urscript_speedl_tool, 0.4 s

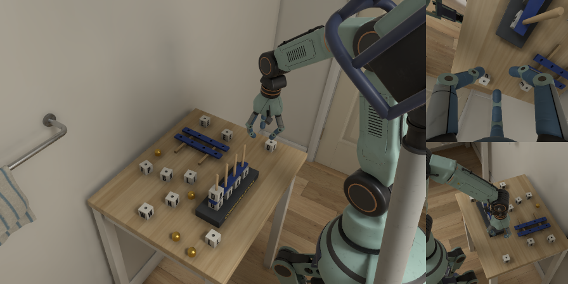R 184 736 898, -2 100 1, -81 -2 59, 50, tips 0 -33 146, 28 16 147, -29 17 147. Base. Camera 880, 2 66 75, 100 -3 0

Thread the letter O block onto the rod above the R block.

speedl(in_tool([-0.164, 0.001, 0.159, 0.03, 0.00, 0.03]), a=5)
rq_move(166)
set_thumb([0.000, 0.000, 0.000])
set_index([0.000, 0.000, 0.000])
set_middle([0.000, 0.000, 0.000])
set_base([0.000, 0.000, 0.000])
